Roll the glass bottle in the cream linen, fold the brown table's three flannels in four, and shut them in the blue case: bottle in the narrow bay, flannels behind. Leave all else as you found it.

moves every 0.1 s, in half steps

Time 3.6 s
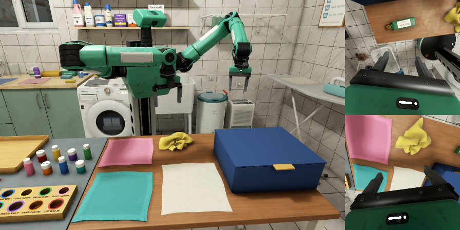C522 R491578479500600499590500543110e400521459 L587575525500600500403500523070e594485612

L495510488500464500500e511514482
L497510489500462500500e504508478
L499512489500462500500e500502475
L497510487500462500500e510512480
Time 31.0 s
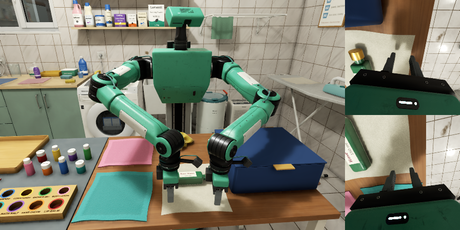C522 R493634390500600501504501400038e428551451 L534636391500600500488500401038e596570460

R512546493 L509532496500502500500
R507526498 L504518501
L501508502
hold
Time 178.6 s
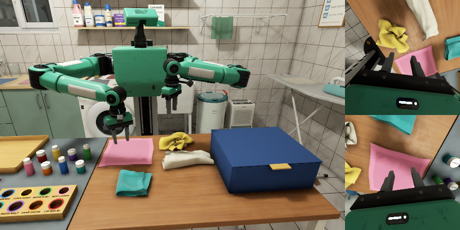C522 R436614457500600500413500450044e350546485 L495590488500600500443500418044e583554515

R465498530500482500500 L490508508500536500500
R467498529500480500500 L490508508499536502500
R468498527500480500500 L490510508499536502500
R470498527500482500500 L490510508500536500500
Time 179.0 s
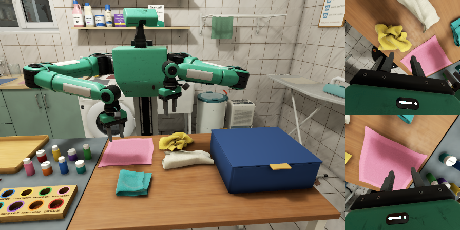C522 R429614463500600500422500438044e342545488 L493592489499600500423500437044e582556514

R472498528500482500500 L489508510500534500500
R472498528500480500500 L489510510498536499500
R474498526500480500500 L487510509498536499500
R476498527502482501500 L487510509500536500500
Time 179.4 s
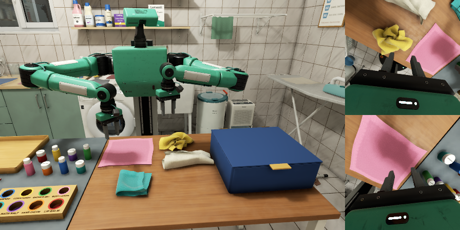C522 R423614469500600500432500427044e335545492 L491595490500600500408500461044e580557512

R478498527502482501500 L489512510500536500500
R481498526500482500500 L490512508500534500500e495502495
R481498526500480500500 L487512509499534502500
R483498524500480500500 L487510509499536502500
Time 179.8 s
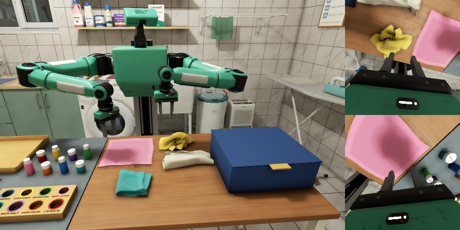C522 R419614474500600500444500417044e330545495 L488598492500600500401500487044e578558511

R487500525500482500500e487496509 L487512509500536500500
R489500524500484500500e490494508 L487512509500536500500
R489498524500484500500 L487512509499536502500
R489498524499486498500 L487512509498534501500
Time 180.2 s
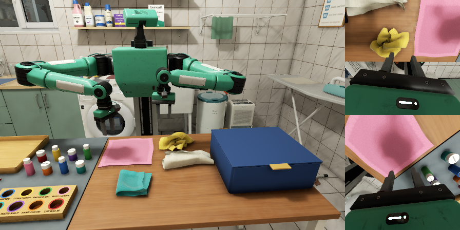C522 R416614479501600500455500411044e327544497 L485601493500600500401500515044e576560509

R491500525499486498500 L487514509498534501500
R491502525501486498500 L485514510498536501500
R492502523501488498500 L485516510499536502500
R492504523501486498500 L483516510499536502500
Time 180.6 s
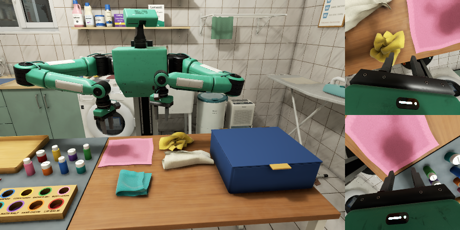C522 R415615483502600500463501407044e324545500 L482604495499600499408499538044e574563508

R494504523501486498500 L483516510497536503500e493504496
R494504523499486498500 L485516510497536503500
R494506523498486499500 L485518510499536502500
R494508523500488500500 L482520512499536502500
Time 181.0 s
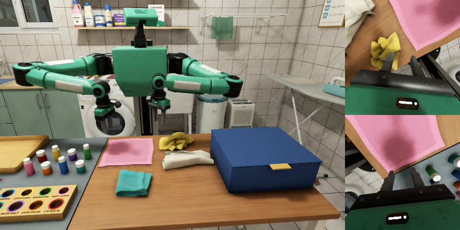C522 R413617489503600500474500403044e321546502 L478609497497600499424498565044e572564507

R494508521501488498500 L483518510498536501500
R494508521501486498500 L483518510498536501500
R494508521499486498500 L480520511499536502500
R494508521499486498500 L480520511499534502500
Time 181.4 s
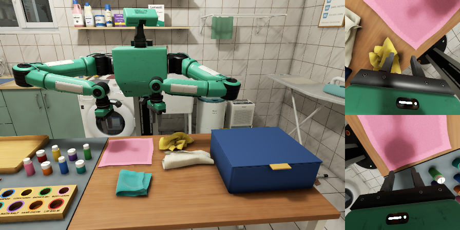C522 R412619493505600500484500401044e319547504 L474613499496600499445499584044e569567505

R496508522501486498500 L482520512497534503500
R499510520501488498500 L482520514497536503500
R499510520498488499500 L480522511499536502500
R497510520498486499500 L480522511499536502500
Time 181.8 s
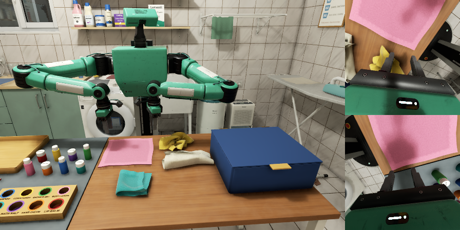C522 R411621497506600500495500400044e317549505 L470618501494600499470499595044e566569504

R497510520501486498500 L480522513498536501500
R499510518501488498500 L480522513498534501500
R500508515501490498500 L485518510499528502500
R501504511500492500500 L492510506499518502500
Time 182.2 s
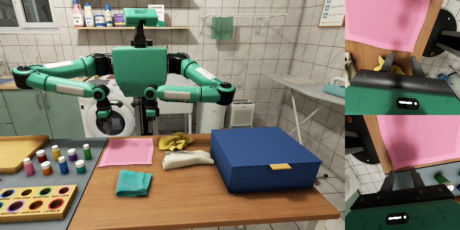C522 R410624500507600501503500400044e316550506 L466623503493600500493500600044e563572502

L495504505499510502500
R501500504
hold
R499498502
R502500501 L501500502
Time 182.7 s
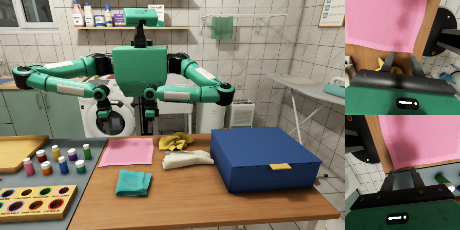C522 R410624501507600501504500400044e316550506 L465623503493600500496500600044e562572502

R501510502 L501510504
R503522505 L498524506
R502534507e505516495 L496536507
R504542507e507518496 L494544509498498499500e492516500
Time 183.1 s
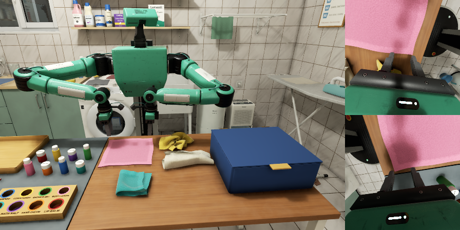C522 R411629501507600501504500400044e317553506 L465628504493600500496499600044e562575503

R504546507e507524496 L494546509e489520501
R502546507498500499500e505526497 L495544511
R502534507e502520499 L495534509
R503522505e505512497 L497522505
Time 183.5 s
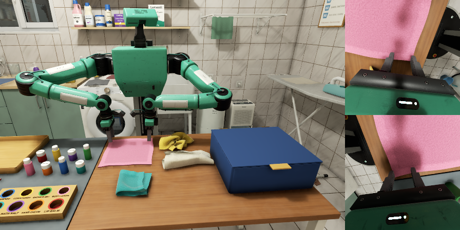C522 R411638502507600500504500400044e319558505 L463638505493600499495500600044e560580503

R503510503 L499512504
R501502502
hold
hold
hold
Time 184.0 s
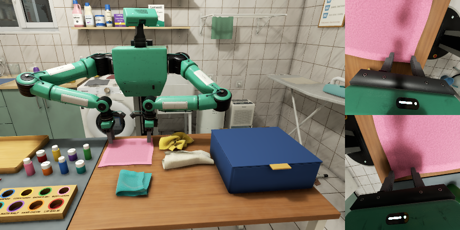C522 R411640502507600500504500400044e319559505 L463639506493600499495500600044e560581504

R501504502 L501504502
R501512502 L501512502
R501514502 L501514502
R500512500 L499514502
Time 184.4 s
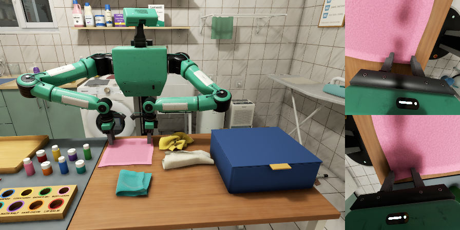C522 R411643503507600500504500400044e319560505 L463642506493600499495500600044e560582504

R500508500 L499510502
R499506502
L499506502
R500504500
L499504502
R499502502
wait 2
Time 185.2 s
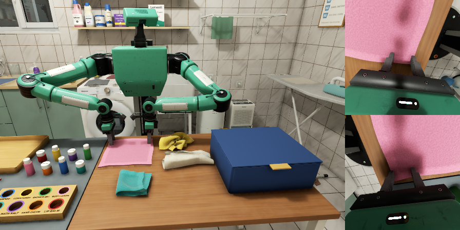C522 R411643503507600500504499400044e320561505 L463642506493600499495501600044e560582504

R499502502500500500493 L499504502500500500493
hold
R499504502500500500493 L501504502502500501493
hold
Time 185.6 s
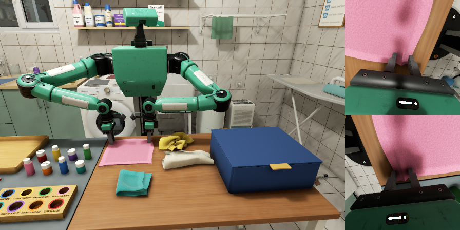C522 R411643502507600499505499400031e319561505 L463642505493600499495501600031e560582504

R499502502502500501493 L501504504502500501493
hold
R499504502500500500493 L501502502500500500493
L501504502
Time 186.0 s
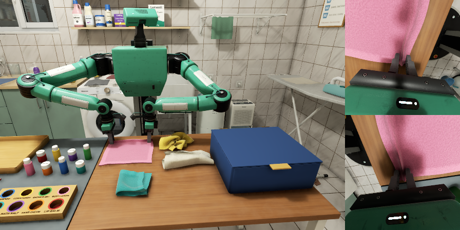C522 R411643502507600500505499400017e319561505 L463642505493600499495501600017e560582504

R499502504500500500493 L501504504501500498493
hold
R501504502502500501496 L501504502502500501497
hold
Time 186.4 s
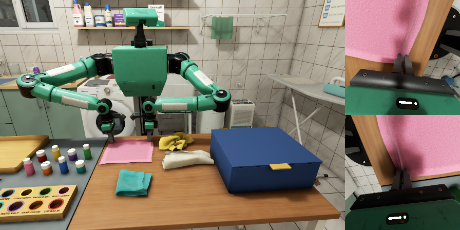C522 R411643502507600500505500400006e319561505 L463642506493600499495501600006e559582504

R499504502500500500497 L501504502500500500497
R499502502
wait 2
R501504504
R501504502500500500504 L501504504502500501504
hold
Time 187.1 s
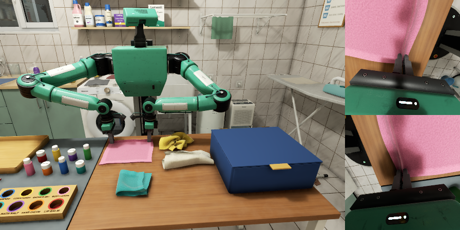C522 R411643502507600500505499400004e319561505 L463642506493600499495500600004e560582504

hold
L501504502500500500500
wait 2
R500494500502500501500 L500494500502500501500
R501482496 L501484496
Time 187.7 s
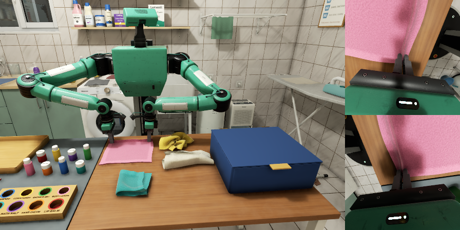C522 R411642502507600501505500400004e319560505 L463641505493600500495500600004e560582504

R501474490502502501500 L501474490502500501500
R501468488504502501500 L502468486504502501500
R500466484506500500500 L501468482506502500500
R501468480508500500500 L502470478508500500500
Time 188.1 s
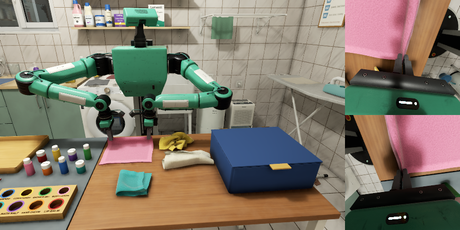C522 R412635498507600504504504400004e319557505 L463634501493600504496496600004e560578503

R502474476508500500500 L502472476508500500500
R503474474508500502500 L503474474508500502500
R503478474510500503500 L503480474510500503500
R503482474510498501500 L503482472510500501500
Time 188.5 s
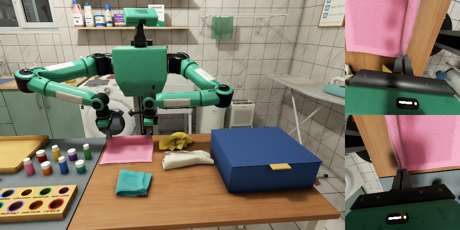C522 R412630492506599512504511401004e320554503 L464629495492599511496489599004e560575502

R502484469512498501500 L502484469512500501500
R502486469512500501500 L503486468512500501500
R503490468512500501500 L503490468512500501500
R503494468512500501500 L503494468512500501500
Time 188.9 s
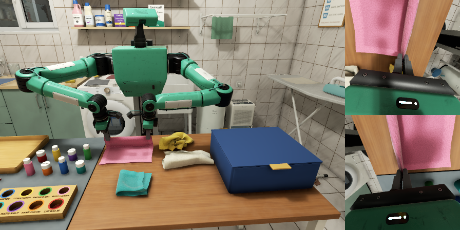C522 R412628485506598521505521402004e323552501 L464627488491598520496480598004e559573501

R503496468512500501500e524496481 L503496468512500501500
R502500469512500501500 L504500468512500501500
R502504469512500501500 L504504468512500501500
R502506469512498501500 L503506468512500501500
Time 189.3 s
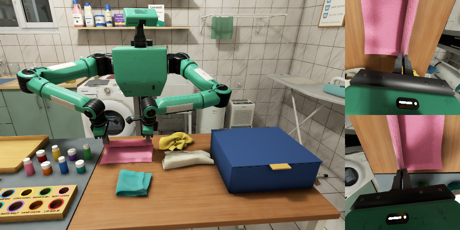C522 R413628477505595530505530405004e327553497 L464627480490595530497470595004e557574499

R502508469512498501500 L502508469510500501500
R502510469512500501500 L504510470510500501500
R502512469510500503500 L504514470510500501500
R502516469508500502500 L504518470510500501500
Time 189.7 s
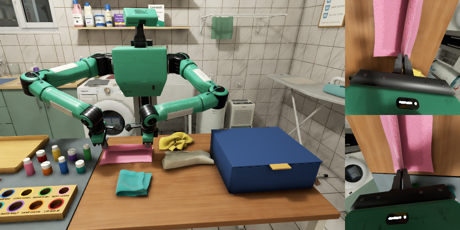C522 R413631470504592538505538408004e333555494 L465630473490592537497462593004e553575498

R500520475508500500500 L503520474508500500500
R502522478508500500500 L502522476508502500500
R501526482506500502500 L503524480
R502528484504500501500 L502528484504500501500
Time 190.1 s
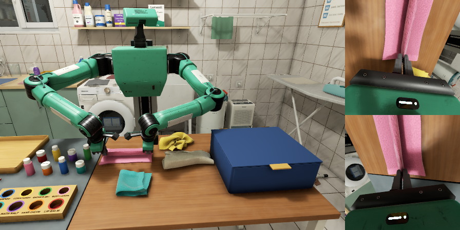C522 R413637465503590543505543410004e338559491 L465636467490590542498457590004e548577497

R501524490502500501500 L503526490
R502516494502500501500 L501518496
R500508500
R499502502 L502502501
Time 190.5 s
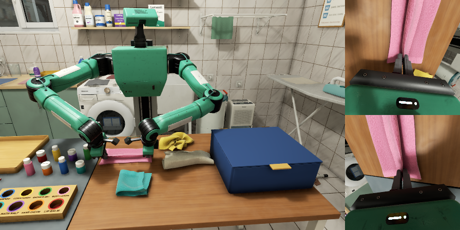C522 R413640463503590544505544410004e340561490 L465639466489590543498456590004e547579497

hold
hold
R499496502492500500520 L501496502494500498520
R500492500484498500500 L502492501486500498500
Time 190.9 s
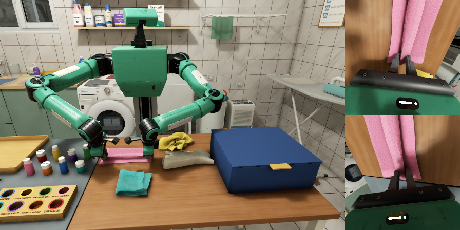C522 R413640463503591541505540409024e339561491 L465639466490591540498459591024e547579497

R501490498478498498500 L501490498478500498500
R502492492473500499500 L502492494473498499500
R503494482471502499500e488484505 L502496484471498499500
R503496474471500499500e493486502 L503496474471498499500
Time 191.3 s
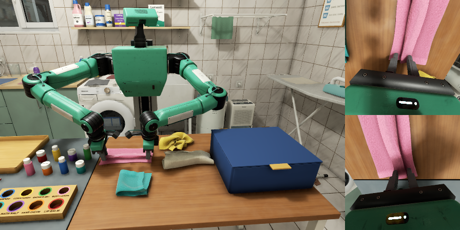C522 R414639460504598521505521402024e335557493 L465638463491597521496479598024e551576498

R501492471473500499500e493486502 L501492471474500497500
R500484475475500500500 L503484474476500498500
R501464480479502501500 L503466480480500497500
R502450486485502502500 L507450488485500496500
